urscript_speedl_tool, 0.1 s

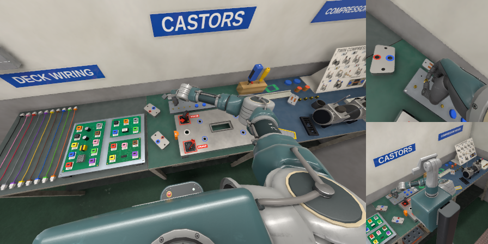R -62 646 521, -13 99 -3, -31 -2 95, 0, tips 17 34 106, 19 57 108, 7 43 71, -10 40 64, -21 40 58. Base. Head -10 60. Camera 717, 0 87 50, 100 0 0

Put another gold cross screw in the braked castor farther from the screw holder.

speedl(in_tool([-0.014, -0.179, -0.135, -0.15, 0.01, 0.54]), a=5)
rq_move(255)
set_thumb([0.000, 0.000, 0.000])
set_index([0.000, 0.000, 0.000])
set_middle([0.000, 0.000, 0.000])
set_ring([0.000, 0.000, 0.000])
set_little([0.000, 0.000, 0.000])
set_base([0.000, 0.000, 0.00])
set_head([0.00, 0.00])
